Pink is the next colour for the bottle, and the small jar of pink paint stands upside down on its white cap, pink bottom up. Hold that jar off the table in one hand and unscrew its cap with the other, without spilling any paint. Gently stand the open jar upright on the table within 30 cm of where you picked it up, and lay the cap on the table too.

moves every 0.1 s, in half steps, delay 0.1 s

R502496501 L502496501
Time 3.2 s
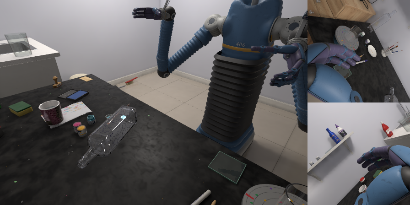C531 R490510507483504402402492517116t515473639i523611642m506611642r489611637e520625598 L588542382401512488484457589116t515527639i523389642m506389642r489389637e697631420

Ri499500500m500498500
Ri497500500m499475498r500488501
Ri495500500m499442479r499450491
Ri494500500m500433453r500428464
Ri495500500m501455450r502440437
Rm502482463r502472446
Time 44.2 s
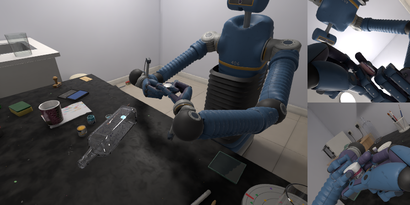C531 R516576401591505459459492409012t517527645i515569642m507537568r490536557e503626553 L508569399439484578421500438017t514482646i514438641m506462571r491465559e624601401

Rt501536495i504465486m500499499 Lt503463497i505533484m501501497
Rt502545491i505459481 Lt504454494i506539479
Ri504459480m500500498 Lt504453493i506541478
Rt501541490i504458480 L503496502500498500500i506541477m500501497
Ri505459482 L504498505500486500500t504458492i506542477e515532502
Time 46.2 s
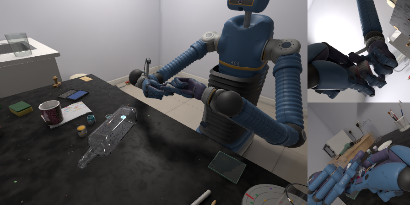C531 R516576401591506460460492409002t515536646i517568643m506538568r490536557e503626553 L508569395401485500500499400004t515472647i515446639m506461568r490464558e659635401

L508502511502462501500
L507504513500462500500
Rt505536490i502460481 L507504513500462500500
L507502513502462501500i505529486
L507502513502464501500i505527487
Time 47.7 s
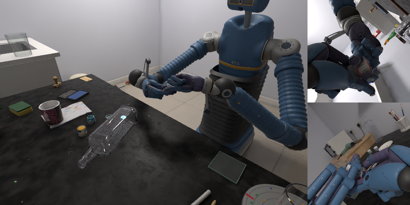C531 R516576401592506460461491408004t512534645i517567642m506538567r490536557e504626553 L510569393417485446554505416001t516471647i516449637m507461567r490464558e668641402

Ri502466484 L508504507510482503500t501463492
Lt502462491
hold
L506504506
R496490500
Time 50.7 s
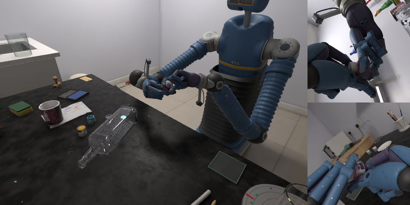C531 R516576400591505459459492409000t514540644i515554640m506539567r490536557e504626553 L512569393439494421575529440011t517476645i514438642m507462567r490464557e645663437

Lt499503499i502506498m500502501r501501502
Lt498502499m500502501r501501502
Lt498501500i501506499m500502502r500501503
Lt498500500m500502502r500501502
R502496501500500500500 L502496501500500500500m500502503r500501502
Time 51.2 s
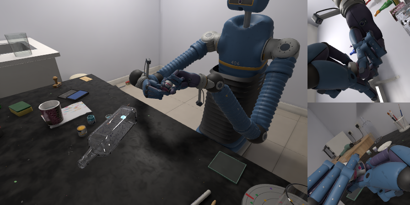C531 R516576400591505459459492409000t514540644i516554640m506539567r490536557e504626553 L512569393439493421575529440016t517480645i514435642m507463569r491465561e645663437

hold
R502498501 Li502507498
Rt501513497i501490496 Lr500500501
hold
Lt498500500
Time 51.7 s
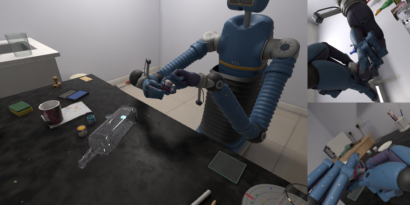C531 R516576400591504459459492409000t515540644i516553640m506539567r490536557e504626553 L512568393439494421575530441016t517481645i515436642m507464569r491466562e644663437

Ri501489496 Lm500501503
Rt500514497 Lr500501501
hold
Rt501515497
Li501505499
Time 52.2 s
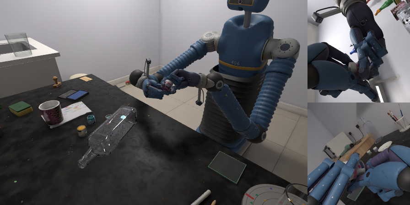C531 R516576400591504459459492409000t514539643i515552640m506539566r490536557e504626553 L512568393439494421575529441016t516482645i515436642m506464570r491467563e644663437

Ri502489496
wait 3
Ri502488496
hold
hold
Rt500516498
hold
Rt500515497
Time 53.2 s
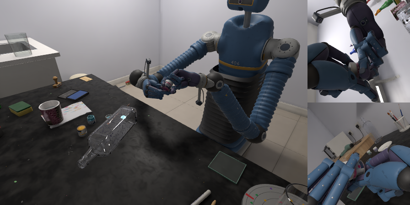C531 R516576400591504459459492409000t514540644i516552641m506539566r490536557e504626553 L512568393439494421575529441016t516482645i515436642m506464570r491467564e644663437

Ri502487495
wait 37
Ri501486494
hold
hold
hold
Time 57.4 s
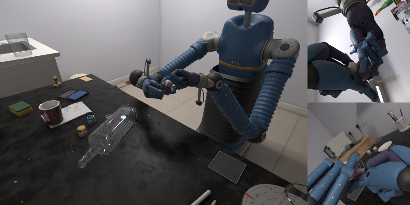C531 R516576400591504459459492409000t514539643i515552640m506539566r490536557e504626553 L512568393439494421575529440016t516482645i515436642m506464570r491467564e644663437

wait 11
L502496501500500500500
hold
hold
Rt499516497
hold
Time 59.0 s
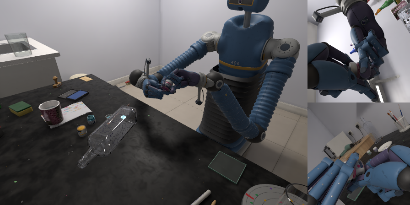C531 R516576400591504459459492409000t514540643i515551640m506539566r490536557e504626553 L512568393440494420575530441016t516482645i515438642m506464570r491467564e643663438

Ri503486494 L502496501500500500500t499499500
Rt503516497
Rt502515497i502487494m500498500
hold
hold
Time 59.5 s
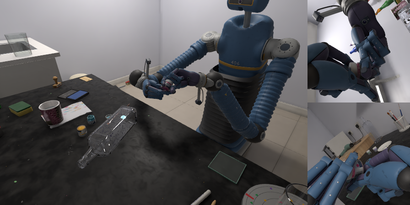C531 R516576400591504459459492409000t515540643i516551640m506539566r490536557e504626553 L512568393440494420575530441015t516482645i515439642m506464570r491467564e643663438

Rt500510499i501492497
Rt500506499i500497500
Rt501506499r500500501
hold
Rt501508499i501495498
Rt500508499
hold
Rm501498501
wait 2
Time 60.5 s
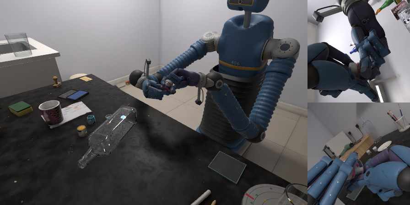C531 R516576400591504459459492409000t515539643i515551641m507538567r490536558e504626553 L512568393440494420575530441015t516482645i515439642m506464570r491467564e643663438

hold
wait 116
R505494487 L506502485498502499500e530490464
R507494472 L509506471e547480437
R510494458 L513504457
R508494454t501510499i501493498m500498500 L510502450498500499500
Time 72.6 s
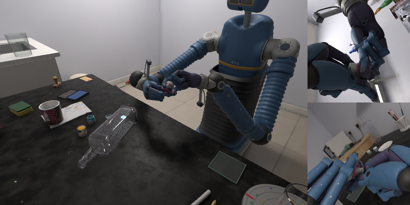C531 R517577396591504459459492409000t515539643i515552641m507538567r490536558e505626550 L513568389439494421575530440015t516482645i515438642m506464571r491467564e647661432

R507492451t501511499i501492497 L508500449
R509494452t501513498i501490496m500499499 L510500450
R508494457t501514498i501488495 L510500453
R505492462t502516497i502487494 L509500459
R504492468t502517497 L507500467
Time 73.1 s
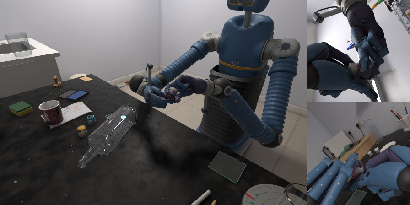C531 R519577383591504459460492409000t515540643i515551641m506538566r490536558e509623538 L515568376440494421575529441015t516482645i515438642m506464571r491467564e653656422

R504494477r500500499 L505500475
Ri502487495 L502500488
R500492500 L501500498
hold
hold
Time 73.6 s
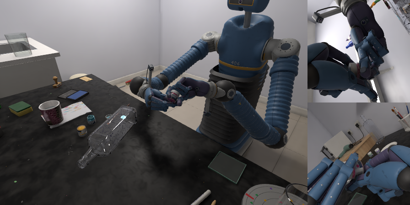C531 R519577379591504459459492409000t515540643i515551641m506538566r490536557e511621533 L516568371440494421575529441015t516482645i515438642m506464571r491467564e656654418

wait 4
L500500504t499500500m500501502
L501500507i500501500m500500503r500501503
L500500509t498504499i500495500r500501506
Rt503516497 L500498509t498502499i500496500m500503506r500501506
L500498512500502496500t499505499i501494499m500503507
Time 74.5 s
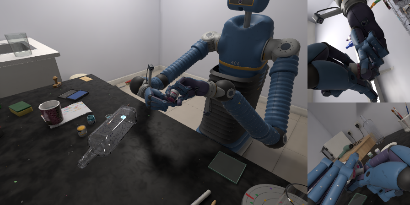C531 R519576379591504459459492409000t515540643i515551641m506538566r490536557e511621533 L515569372440494421575529441020t516484645i514434642m506464572r491468568e656654418

Rt501514498i502489496 L500498512501502494500t499506499i501493499m500502508
Rt500512498i501491496 L501496510501502494500t499506499i501493499m501501507
Rt501510499i501492497 Lm501500507
Rt500507499i500495498 Lt498503500i501500500m500499505
Rt500509499i501494498 Lm500499502
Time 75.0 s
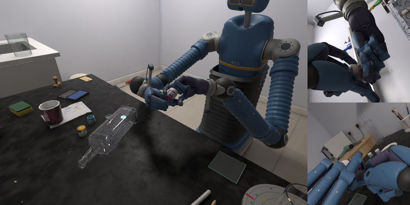C531 R519576379591504459459492409000t515540643i516551641m506538566r490536557e511621533 L515569374439497421575527440030t517489644i515422642m507467580r491468570e656653417

Rt500511499i501492497 Li501503500
Rt500513498i501490496 L501496503
Rt500515498i501488495 Li500504500
Rt501517497i502486494 Li500504500
Rt501516497i502487494 L502494501496500495500
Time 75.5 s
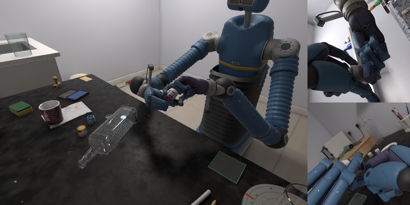C531 R519576379591505459459492409000t515541643i515551641m506538566r490536557e511621533 L515569374439497421575527440030t516491644i516424642m506466581r491468570e656653417

Rt501505498i501496498m500501497r500502498 L502492501491500491500i500503500
Rt501509498i501493497m501499499r500501500 L503492504493500492500i500503499
Rt500508499i500494498 L503494504
R501496503i500494498m501498501r500499502 Li500503499
R501496503t500509499i501493497 L501496503
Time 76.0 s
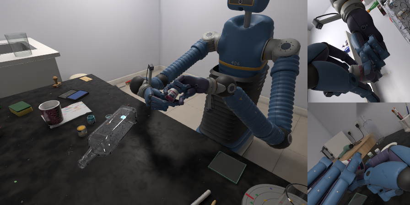C531 R519576379591505459459492409000t515540643i515551641m507538566r490537557e511621533 L515568374439497421577521439029t516491644i515426642m506466581r491468570e657650414

Rt500511499i501491497
Rt500512498i501490496m500499500
Rt501514498i502489496
Rt501516497i503487494 L502494501494500494500i500501500
Ri502487494r500500499 L502490501489500487500
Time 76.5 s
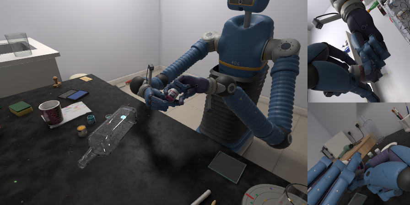C531 R519576379591505459459492409000t516540643i516551642m506538566r490536558e511621533 L515568374438497421577520439029t516491644i515427642m506466581r491468570e657650413

Rt501515498i501488495m501499499 L502490501491500488500t498497500i500500501
Rt500510499i500491497 Lt498496500i500499500
Rt500507499i501495498 L501496503499500497500t499496500
Rm500499500r500500501 Lt499496500
Rm500499501 Lt499496500
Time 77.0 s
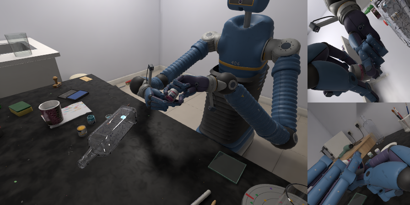C531 R519576379591505459459492409000t516540643i516552642m507538566r490536557e511621533 L516567373439497421578512439026t516487644i515426642m506465581r491468570e659646409

Ri500494498 Lt498496500
Lt498496500
Lt498495500m500501500
Ri501493497
Rt500509499i501492497 Lt499495500
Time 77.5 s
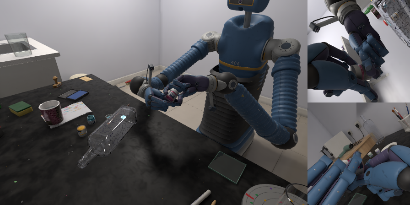C531 R519576379591505459459492409000t516540643i515552642m506538566r490536558e511621533 L516567373439497421578512439022t516483645i515426642m506465580r491468570e659645409

Rt500511498i501490496
Rt500508499i501493497m500499500 Lt499496500
Ri501494498 Lt499496500
Rt500509499i501492497 Lt499496500
Rt500507499i501494498 Lt499496500
Rt500508499
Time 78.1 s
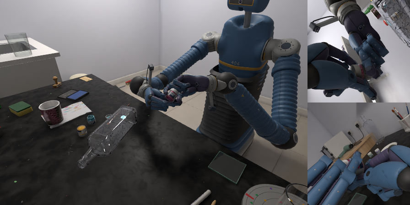C531 R519576379591505459459492409000t516540643i515552642m506538566r490536558e511621533 L516567373439497421578512439018t516478645i515426642m506465580r491468570e659645409

Rt500509499i501492497 Lt498496499
Rt500510499
Rt500507499i501493497 Lt499496500
Rt500509499i501492497 Li501505499
Rt500511498i501490496 Lt500494500i501509498m501501496r500500497
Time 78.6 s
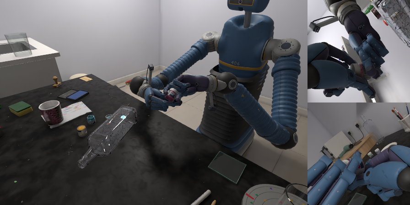C531 R519576379591505459459492409000t516540643i516552642m506538566r490536558e511621533 L516567373439497421578512439015t516475644i515426642m506465580r491468570e659645409

Rt500513498i501489495 Lt500493500i501509498r500500496
Rt500515497i501487494r500500499 Lt499492500m500500496
Rt501516497i502486494 Lt499492500i501507499m500500496r500499496
Rt501511498i502490496m501500498r500501498 Li500508499
Rt500502499i501498499 Lt499493499i501509498m501500496r500499496
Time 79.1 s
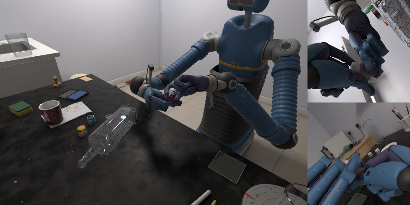C531 R519576379591505459459492409000t515541643i515551642m506538566r490536557e511621533 L516567373439497421578512439009t516471645i515430642m506464577r491468565e659645409

Rm500499502r501499502 Lt499493499i501510498r500499497
Ri500498499m500498505r501498504 Lt499492499m501500496r500499497
Rm500497506r500498505 Lm500500497r500499497
Ri500497499m500498505r500498504 Lt499497500i500504499m500500498r500500499
Rm500498505 Lt500501500i500500499m500501500r500501502
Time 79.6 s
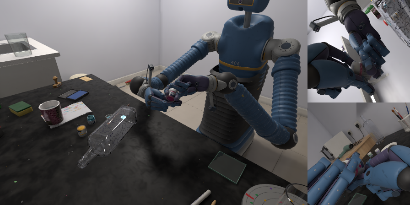C531 R519577379591504459459492409000t516540643i515553642m506536569r491534561e511621533 L516567373439497421578512439008t516470645i515430642m506464576r491466560e659645409

Rm500499504 Li500499500
Rr500500501 Lt500501500
Rt500502499m500500503 Lt500501500i501500500
Lt500502500i501499500
Lt499507500i500495500m501500500r500500501
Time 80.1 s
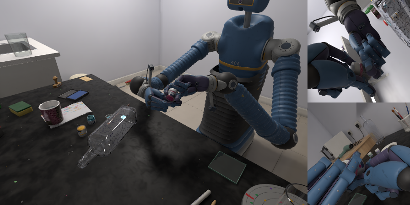C531 R519576379591504459459492409000t516541643i515554642m506535571r491533563e511621533 L516567373439497421578512439013t517473645i515427642m506464577r491467562e659645409

Lt498516500i500490500m500501502r500501505
Lt498517499i500491499r500501506
Lt498512499i500493499m500500502r500501506
Rt499499499 Lt499505499i500499500
Rt499500500i500495499 Lt499501500i500503501r500500502
